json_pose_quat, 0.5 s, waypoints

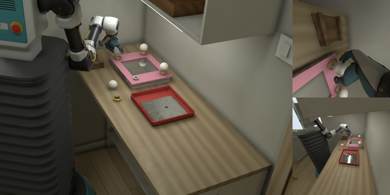R 540 -273 93, 33 -51 -80, 55 79 -27, 56, tips 15 11 124, 24 82 125, 6 83 125, -10 41 60, -22 41 54. Base. Camera -1297 -669 1033, 83 10 -55, 16 -99 6
{"arm": {"position": [0.540, -0.273, 0.093], "rotation": [0.236, 0.247, 0.916, -0.212], "gripper": 0.056, "thumb": [0.015, 0.011, 0.124], "index": [0.024, 0.082, 0.125], "middle": [0.006, 0.083, 0.125], "ring": [-0.010, 0.041, 0.060], "little": [-0.022, 0.041, 0.054]}, "base": [0.000, 0.000, 0.000]}

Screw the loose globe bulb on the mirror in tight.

{"arm": {"position": [0.539, -0.275, 0.095], "rotation": [0.102, 0.254, 0.941, -0.199], "gripper": 0.055, "thumb": [0.015, 0.012, 0.124], "middle": [0.006, 0.082, 0.125], "ring": [-0.010, 0.041, 0.064], "little": [-0.022, 0.041, 0.057]}}
